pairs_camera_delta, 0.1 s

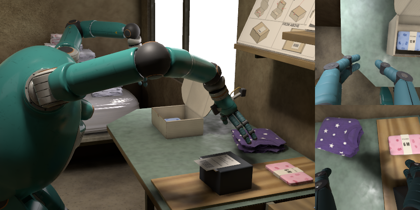R 271 88 1370, 46 80 39, 31 27 -91, 126, tips 0 -90 136, 12 89 137, -12 89 137. L -63 -103 1845, 21 92 32, 29 26 -92, 34, tips 0 26 145, 12 -25 147, -12 -25 147. Base. Camera 571, 0 -96 -27

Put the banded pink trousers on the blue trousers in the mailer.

R: position x=+57 y=+23 z=-24 rotation rx=+0.0 ry=-0.1 rz=-0.3 thumb thumb_x=+0 thumb_y=+0 thumb_z=+1 index index_x=+0 index_y=+0 index_z=+1 middle middle_x=+0 middle_y=+0 middle_z=+0 | L: position x=+0 y=+0 z=+0 grip=+1 thumb thumb_x=+0 thumb_y=+1 thumb_z=+0 index index_x=+0 index_y=-1 index_z=+0 middle middle_x=+0 middle_y=-1 middle_z=+0
